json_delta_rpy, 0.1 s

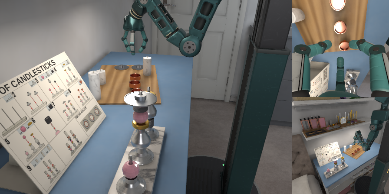R 434 -32 970, 0 1 -100, -93 36 0, 44, tips 0 -31 152, 27 15 152, -26 15 152. Base. Camera 112 1040 1285, 21 -87 -45, -97 -24 1

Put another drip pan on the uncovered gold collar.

{"arm": {"position": {"x": 6.1, "y": -22.7, "z": -3.0}, "rotation": {"roll": 0.0, "pitch": 0.0, "yaw": -2.3}}}
